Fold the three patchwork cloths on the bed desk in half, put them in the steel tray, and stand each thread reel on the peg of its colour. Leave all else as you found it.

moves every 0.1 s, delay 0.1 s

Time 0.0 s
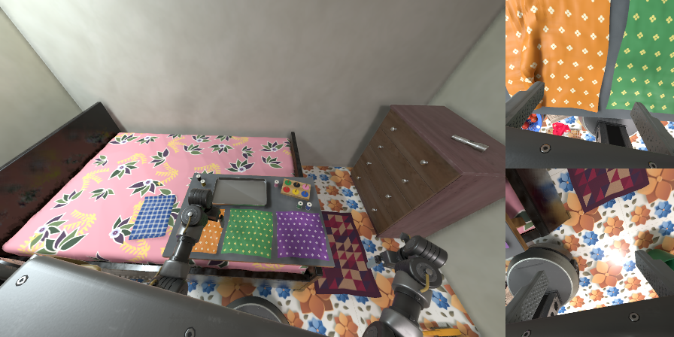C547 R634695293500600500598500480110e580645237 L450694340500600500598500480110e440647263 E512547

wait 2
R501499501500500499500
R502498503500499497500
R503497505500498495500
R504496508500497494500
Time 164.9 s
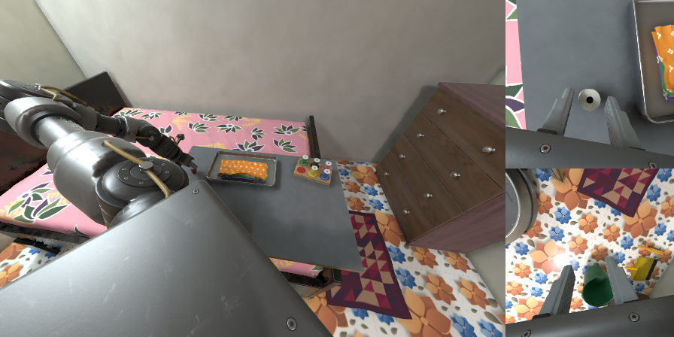C547 R631628233511599506587487547040e640537175 L424654396518591538590500457040e384547336 E550547

L500512501
L500506499
hold
hold
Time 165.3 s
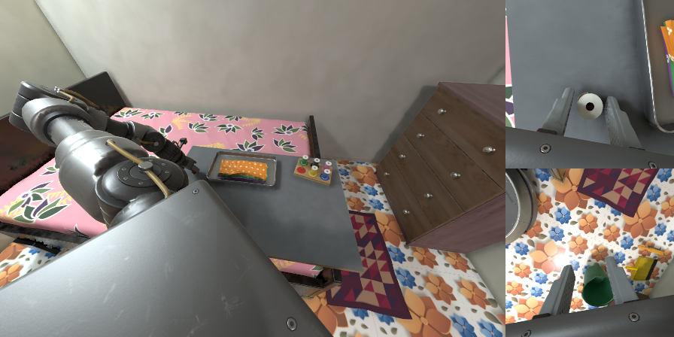C547 R631628233511599506587487547040e640537175 L425659396518591538590500457040e386548337 E550547

L500500500500500500484
hold
hold
L500500500
hold
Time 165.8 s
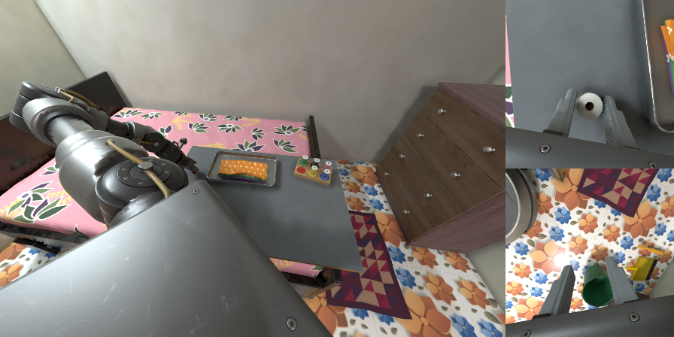C547 R631628233511599506587487547040e640537175 L425659396518591538590500457027e386548338 E550547

hold
L500500500500500500497
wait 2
L500493500
L500483500
L501470500
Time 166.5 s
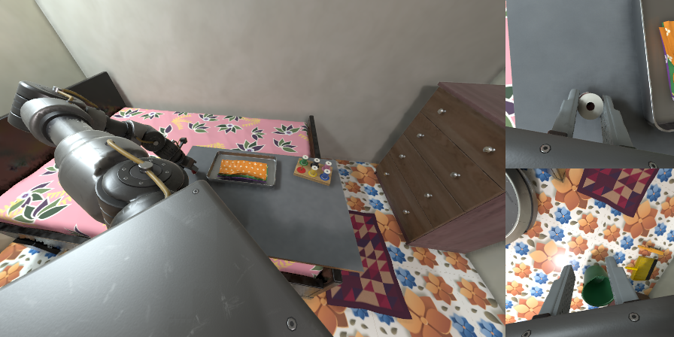C547 R631628232511599506587487547040e640537175 L425656396518591538590500457027e385547336 E550547

L505461499
L515462500500501500500
L528469500500502500500e501497501
L542481501500502500500e508504513
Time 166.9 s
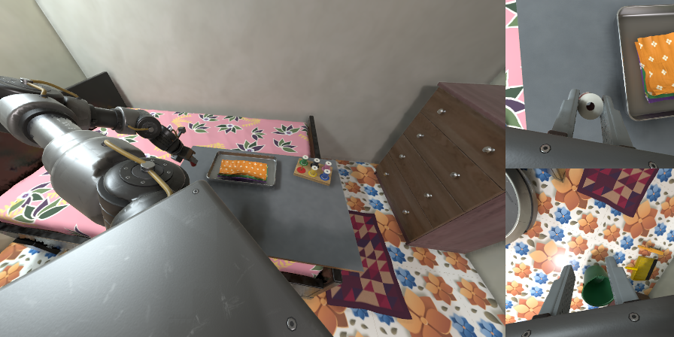C547 R631628233511599506587487547040e640537176 L431641396519591538590500456027e383543332 E550547

L551491501500503500500e515508523
L557498500500503500500e522514532
L557499500500503500500
L558499500500503500500
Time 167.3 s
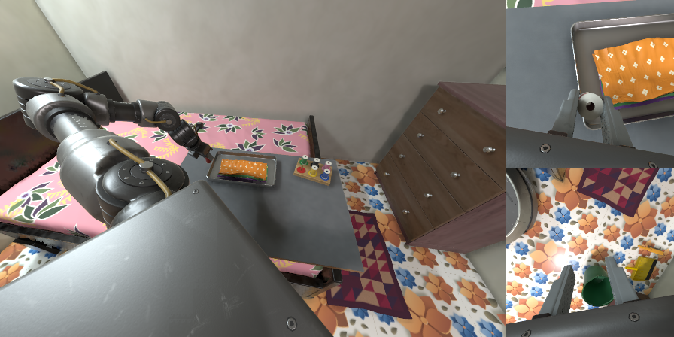C547 R631628233511599506587487547040e640537175 L453639396520591537588500452027e391548344 E550547

L557501499500504500500
L558500499500504500500
L558500499500503500500
L558500500500503500500
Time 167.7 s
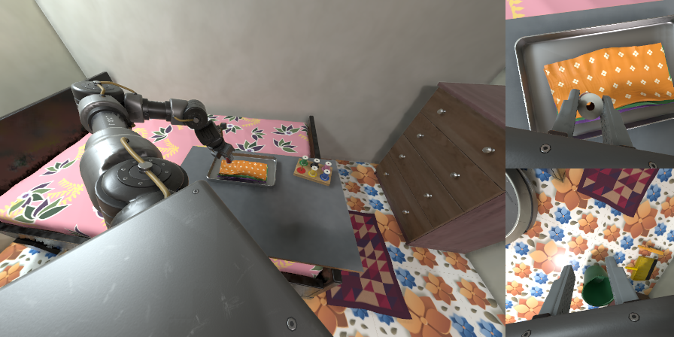C547 R631628233511599506587487547040e640538175 L477639396522591536585500448027e406554358 E550547

L558500500500503500500
L557500500500503500500
L557500499500503500500
L557499499500503500500
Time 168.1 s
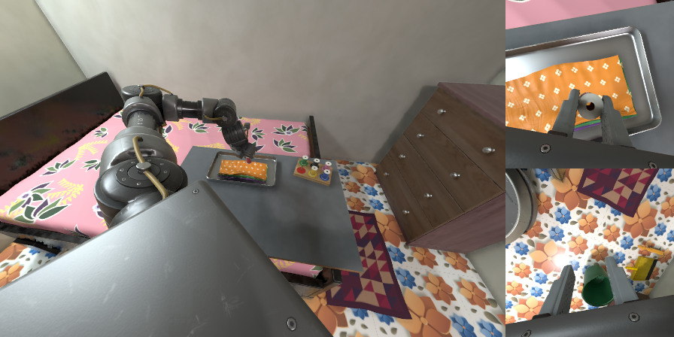C547 R631628233511599506587487547040e640538175 L502639397524591535583500444027e426561370 E550547

L557499499500503500500
L557499500501503500500e553506514
L557500500501504500500e555504510
L558500500500503500500e555504507
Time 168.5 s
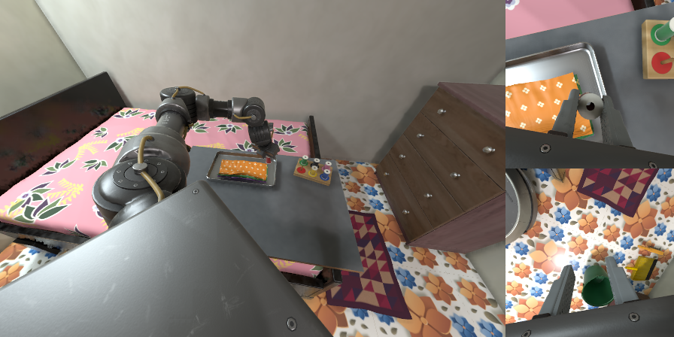C547 R631628233511599506587487547040e640537175 L526639397525591534580500440027e449564376 E550547

L557499499500503500500e555504503
L557500499500503500500e554504500
L556501499500503500500e552503497
L549504499501503499500
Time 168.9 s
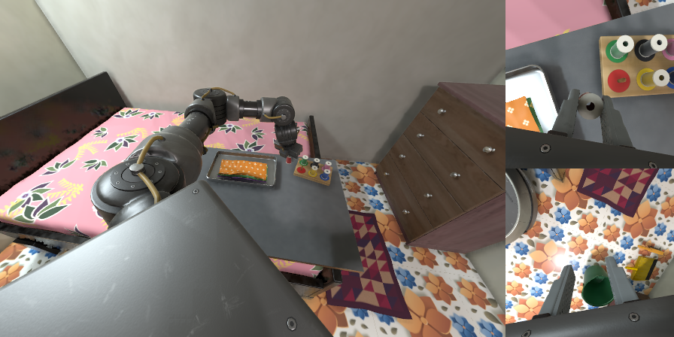C547 R631628233511599506587487547040e640537175 L550639397526591532577500437027e472565376 E550547

L542507499501503499500
L526507500
L513505500500501500500
L504503500
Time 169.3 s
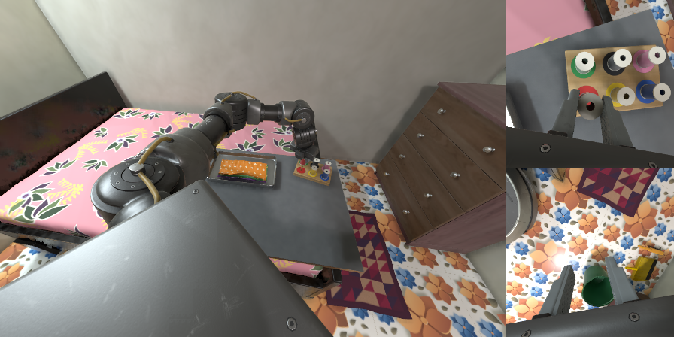C547 R630628233511599506587487547040e640537175 L562642397527591532576500435027e483567374 E550547

L501501500
hold
hold
L500502500
L499504500
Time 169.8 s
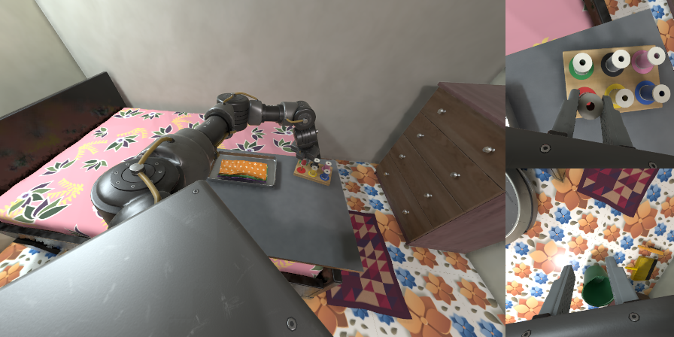C547 R631628233511599506587487547040e640537175 L563642397528591532575500434027e484568374 E550547

L499509500
L499514500
L499518500
L499519500
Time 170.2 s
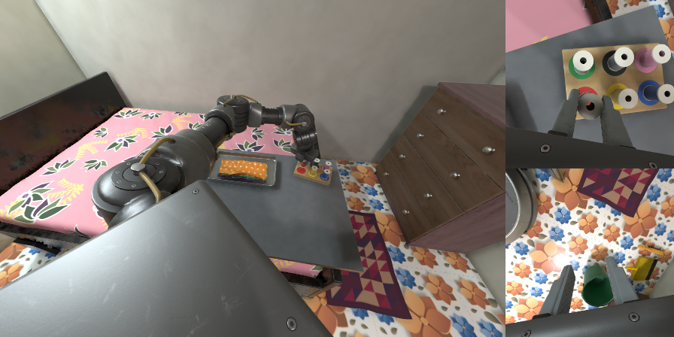C547 R631628233511599506587487547040e640537175 L562647397528591532575500434027e484571373 E550547

L499517500
L500513500500500500513
L500507500
hold
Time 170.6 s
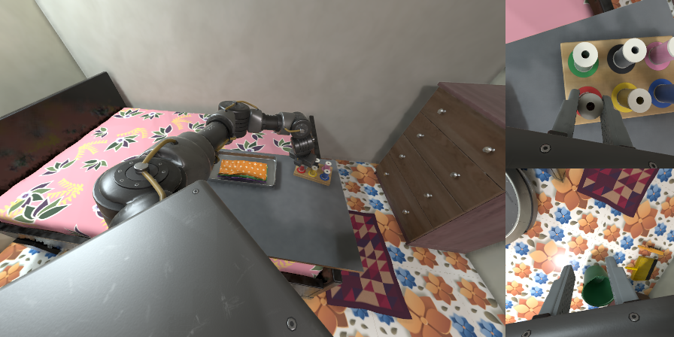C547 R631628233511599506587487547040e640537175 L562653397527591532576500434038e484574373 E550547

hold
hold
hold
L500494500
L500487499
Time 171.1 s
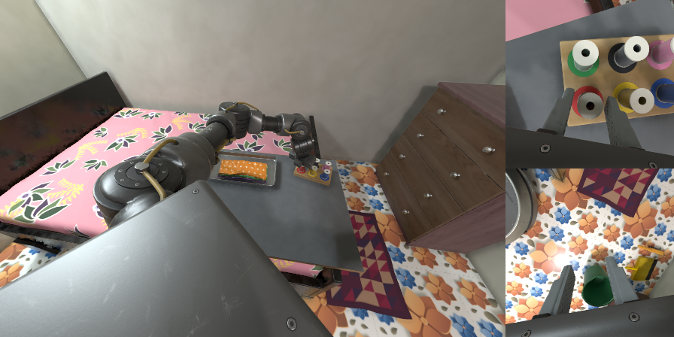C547 R631628233511599506587487547040e640537175 L562653397527591532575500434040e484574373 E550547

L499476498e498483504
L497468495498500501514e500479504
L495460488495500504500e505474503
L492458480493500507530e509465502
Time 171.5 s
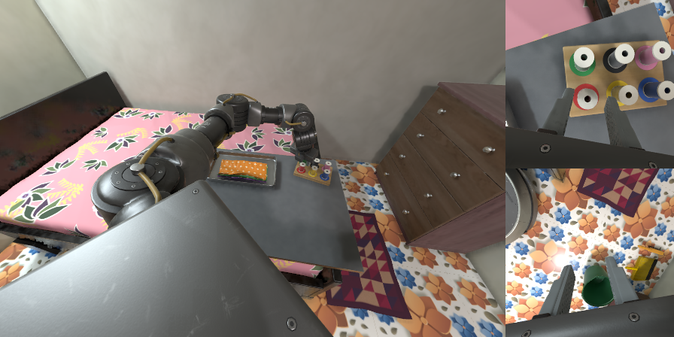C547 R631628233511599506587487547040e640537175 L561640394526592529575500434050e484566374 E550547

L490460476492500508500e510458501
Re500500500 L489464475491500508500e509459499
L491475481493500506500e507469498
L495486489496500504500e506483498
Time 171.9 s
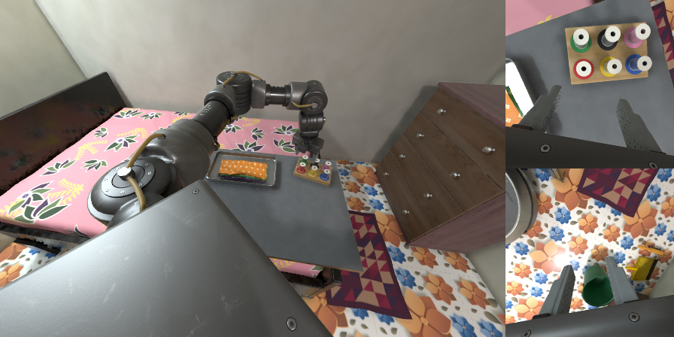C547 R631628233511599506587487547040e640537176 L557626385517597519575500434070e486550375 E550547

L497495496e503494499
L500499499499500501500e503497499
hold
hold
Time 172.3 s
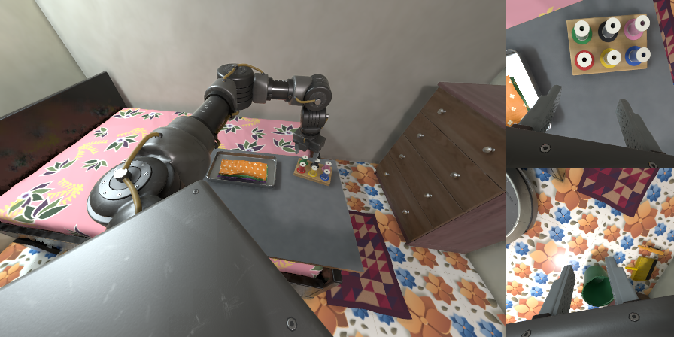C547 R631628233511599506587487547040e640537175 L557624384515597517575500434070e488548374 E550547

hold
hold
hold
hold
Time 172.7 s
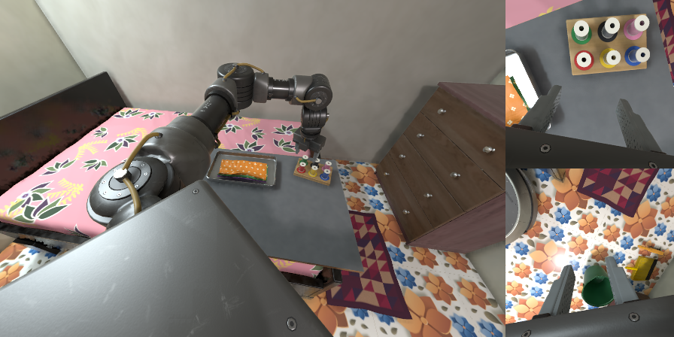C547 R631628233511599506587487547040e640537175 L557624384515597517575500434070e488548374 E550547

hold
hold
hold
hold
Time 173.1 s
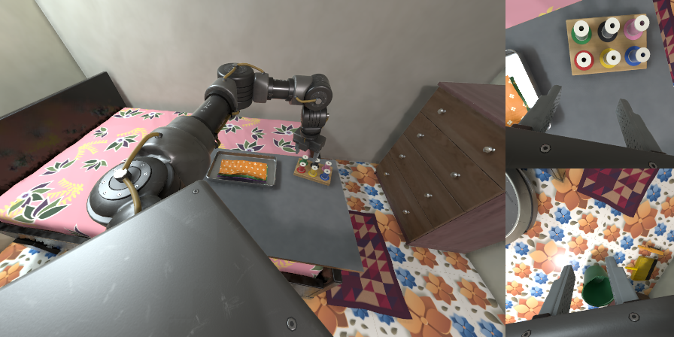C547 R631628233511599506587487547040e640537175 L557624384515597517575500434070e488548374 E550547

done
